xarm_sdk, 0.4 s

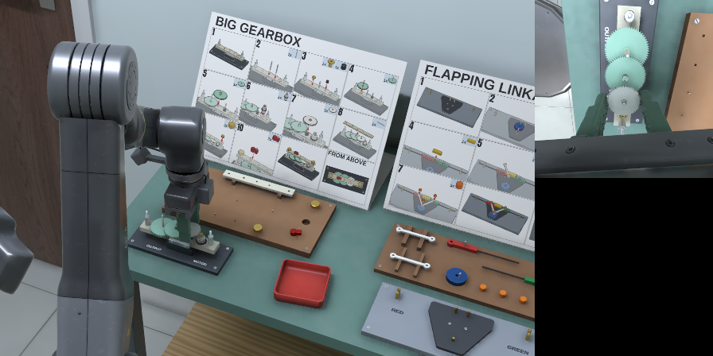R 501 73 66, 0 0 -100, 99 14 0, 39. Base. Camera -545 -489 1195, 71 28 -65, 38 -92 2
arm.set_servo_cartesian([500.8, 73.4, 66.3, 179.8, 0.3, 98.0])
arm.set_gripper_position(301)
base.move(0.0, 0.0, 0.0)

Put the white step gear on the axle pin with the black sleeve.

arm.set_servo_cartesian([500.7, 74.3, 64.4, 179.9, 0.3, 89.6])
arm.set_gripper_position(225)
base.move(0.0, -0.1, 0.0)
